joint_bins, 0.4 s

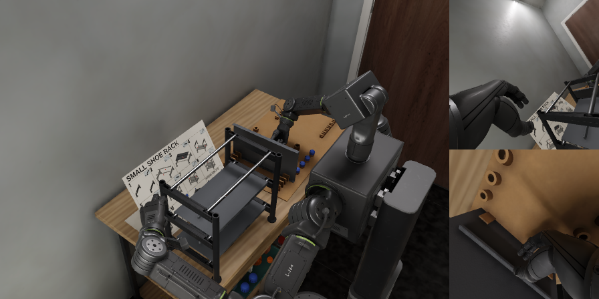R joints 62 50 -99 41 151 -77 58, 512 -332 91, -2 100 -8, 0 -8 -100, 19, tips 13 24 105, 20 55 106, 5 55 105, -8 34 55, -18 33 50. L joints 127 105 -109 98 151 -65 -50, 408 414 442, 30 -61 -73, -61 47 -64, 31, tips 8 -18 104, 18 -61 105, 4 -62 105, -8 -34 56, -18 -33 50. Torso joints 803. Base. Camera -205 983 1407, 44 -60 -67, -81 -59 0

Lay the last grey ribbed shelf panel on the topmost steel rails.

129 130 128 139 126 135 133 58 128 128 128 128 128 128 128 128 128 128 128 128 128 128 128 128 128 128 128 128 128 128 97 128 128 128 128 128 128 128 128 128 128 128 128 128 128 128 128 128 128 128
